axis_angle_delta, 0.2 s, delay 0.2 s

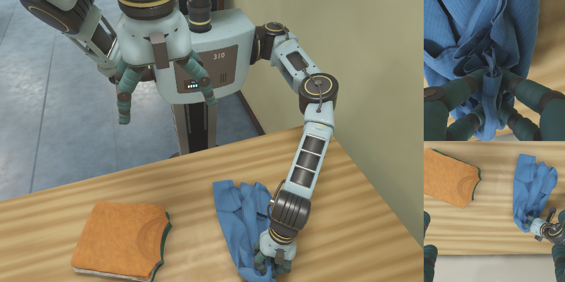R 430 -155 1317, 0 0 -100, 0 100 0, 112, tips 19 -66 131, 19 66 131, -19 66 131, -19 -66 131. L 646 14 875, 29 -15 -94, 47 88 0, 2, tips 17 8 132, 19 -10 132, -19 -10 132, -19 9 133. Base. Camera 705 -171 1567, -57 19 -80, 30 95 1

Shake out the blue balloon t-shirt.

right position: 0.0 0.0 0.0
left position: 0.2 -0.1 -0.7; rotation: 0.62 0.79 -0.03 0.8; gripper: 5.9; thumb: 0.1 3.1 -0.1; index: 0.0 -3.0 -0.1; middle: 0.0 -3.0 -0.1; ring: 0.0 3.1 -0.2
base: 0.0 0.0 0.0
